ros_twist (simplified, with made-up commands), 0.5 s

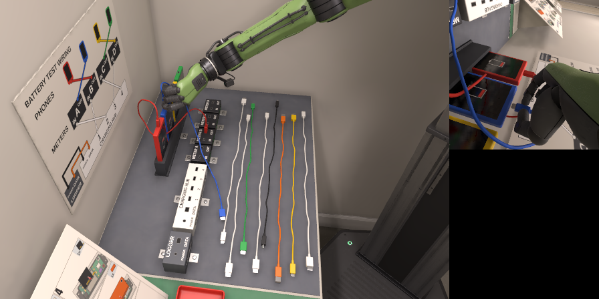R 416 -674 176, 57 -71 -41, 79 61 3, 2, tips 18 34 107, 20 57 109, 7 45 62, -10 43 55. Base. Camera 840 26 824, -47 -50 -73, -73 69 0

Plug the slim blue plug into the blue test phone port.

twist: {linear: {x: 0.000, y: -0.001, z: -0.004}, angular: {x: 0.00, y: -0.01, z: -0.01}}
gripper: {position: 0.000}
thumb: {thumb_x: 0.000, thumb_y: 0.000, thumb_z: 0.000}
index: {index_x: 0.000, index_y: 0.000, index_z: 0.000}
middle: {middle_x: 0.000, middle_y: 0.000, middle_z: 0.000}
ring: {ring_x: 0.000, ring_y: 0.000, ring_z: 0.000}
cmd_vel: {linear: {x: 0.000, y: 0.000}, angular: {z: 0.000}}
